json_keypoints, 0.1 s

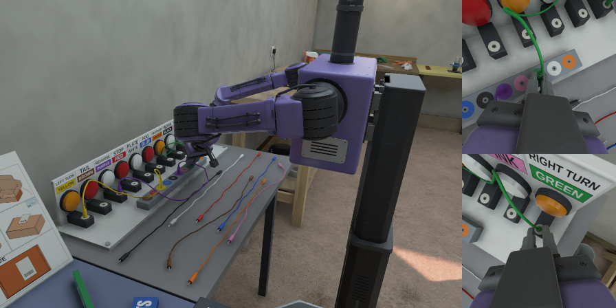R 651 -365 68, 42 32 -85, 61 -79 0, 18. L 556 -100 59, 50 -35 -79, -57 -82 0, 10. Base. Camera -29 1000 634, 33 -86 -40, -93 -37 4
{"right": {"points": [601.2, -403.2, 169.9, 639.4, -349.5, 67.8, 662.9, -379.9, 67.8]}, "left": {"points": [496.2, -57.5, 154.0, 547.8, -112.0, 59.2, 565.0, -87.4, 59.2]}, "base": [0.0, 0.0, 0.000]}

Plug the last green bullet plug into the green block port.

{"right": {"points": [601.3, -403.3, 169.8, 639.5, -349.5, 67.7, 663.0, -379.9, 67.7]}, "left": {"points": [495.0, -57.0, 157.7, 550.6, -108.0, 63.8, 562.1, -91.6, 63.8]}}
